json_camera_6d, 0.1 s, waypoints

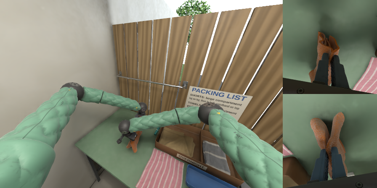R -77 368 770, 15 72 68, -88 -22 43, 8. L -8 309 885, -7 93 35, 88 22 -43, 7. Base. Camera 817, 0 -89 -46
{"right": {"position": [-0.077, 0.368, 0.770], "rotation": [-0.458, 0.658, -0.597, -0.876, -0.222, 0.427], "gripper": 0.008}, "left": {"position": [-0.008, 0.309, 0.885], "rotation": [0.477, -0.278, 0.834, 0.876, 0.223, -0.427], "gripper": 0.007}, "base": [0.000, 0.000, 0.000]}

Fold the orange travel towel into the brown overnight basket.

{"right": {"position": [-0.074, 0.349, 0.759], "rotation": [-0.459, 0.654, -0.602, -0.876, -0.220, 0.429], "gripper": 0.004}, "left": {"position": [-0.003, 0.288, 0.875], "rotation": [0.475, -0.279, 0.835, 0.878, 0.216, -0.428], "gripper": 0.005}, "base": [0.000, 0.000, 0.001]}
